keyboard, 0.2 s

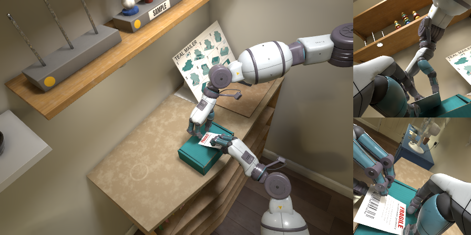R 4 759 582, -2 100 -2, -79 -3 -61, 25, tips 21 33 154, 30 78 154, 6 78 154. L 65 745 497, -60 50 62, 43 86 -28, 17, tips 21 -40 153, 30 -77 155, 6 -77 154. Base. Camera 1722, -11 74 66, 99 14 0

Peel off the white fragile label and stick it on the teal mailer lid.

R> d4 r10 s4 x4 thumb 1 4 -1 L> a11 r3 w12 e1 thumb 0 1 0
